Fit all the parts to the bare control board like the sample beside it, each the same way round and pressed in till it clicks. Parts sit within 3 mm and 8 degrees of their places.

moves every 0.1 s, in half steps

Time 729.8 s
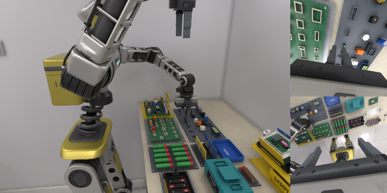C520 R531507416500600500504500400110e500467352 L552619477500600500600500508015e509539530

L530520492
L510508498
hold
hold
hold
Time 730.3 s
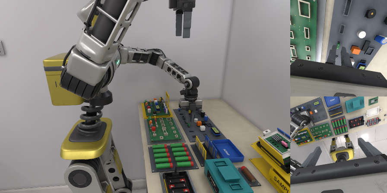C520 R531507416500600500504500400110e500467352 L556621476500600500600500508015e511541527

hold
L497514501
L496526503
L497526501
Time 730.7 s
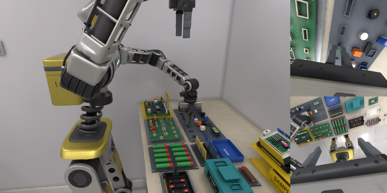C520 R531507416500600500504500400110e500467352 L555625476500600500600500508015e511542527

L498518499
hold
L500504500502500501485
hold
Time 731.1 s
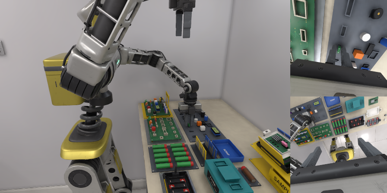C520 R531507416500600500504500400110e500467352 L555627476500600500600500508015e511543526

hold
hold
L500496500
L500474500
L496454500
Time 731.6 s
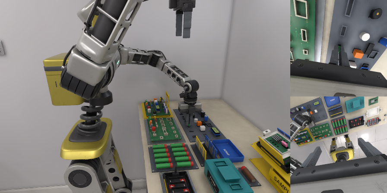C520 R531507416500600500504500400110e500467352 L555625476500600501600500508005e511542526

L468458502
L433476505
L401488508e452488548
L379492510e445488549
